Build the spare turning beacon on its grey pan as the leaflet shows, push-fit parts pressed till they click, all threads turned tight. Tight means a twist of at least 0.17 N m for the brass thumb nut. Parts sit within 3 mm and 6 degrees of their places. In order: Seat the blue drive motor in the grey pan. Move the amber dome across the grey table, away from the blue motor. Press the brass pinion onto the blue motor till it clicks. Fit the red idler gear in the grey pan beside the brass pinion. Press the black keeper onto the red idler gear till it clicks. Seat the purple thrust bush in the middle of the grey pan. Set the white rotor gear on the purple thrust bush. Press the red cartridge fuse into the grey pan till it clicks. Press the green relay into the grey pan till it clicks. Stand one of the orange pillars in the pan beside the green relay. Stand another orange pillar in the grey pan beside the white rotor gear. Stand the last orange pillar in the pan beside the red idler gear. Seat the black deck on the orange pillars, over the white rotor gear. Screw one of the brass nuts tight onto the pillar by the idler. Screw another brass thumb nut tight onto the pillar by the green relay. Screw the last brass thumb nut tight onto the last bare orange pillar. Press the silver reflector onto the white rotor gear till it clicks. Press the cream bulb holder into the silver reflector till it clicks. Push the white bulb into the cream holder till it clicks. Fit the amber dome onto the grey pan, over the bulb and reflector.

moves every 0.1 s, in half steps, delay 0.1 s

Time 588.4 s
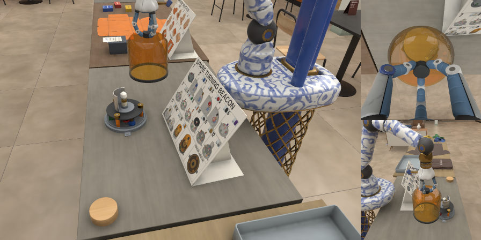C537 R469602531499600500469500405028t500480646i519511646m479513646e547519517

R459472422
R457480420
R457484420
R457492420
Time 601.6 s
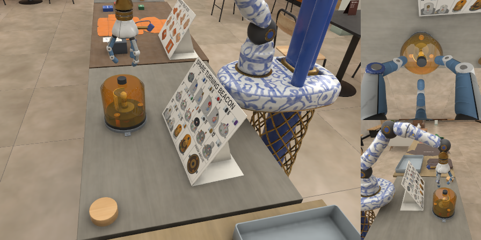C537 R454613492498600500470499405066t500459646i536520646m465521646e533531502

hold
hold
hold
hold
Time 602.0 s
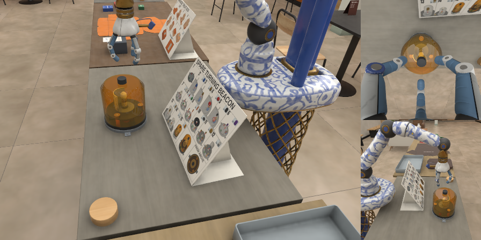C537 R455612493499600500470500405066t500459646i536520646m465521646e534530502

hold
hold
hold
hold
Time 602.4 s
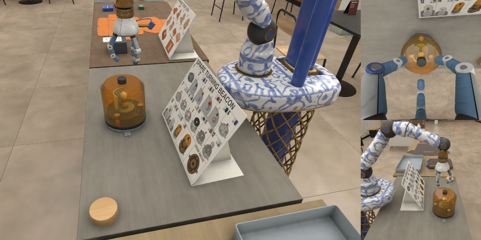C537 R455612493499600500470500405066t500459646i536520646m465521646e534530502

done
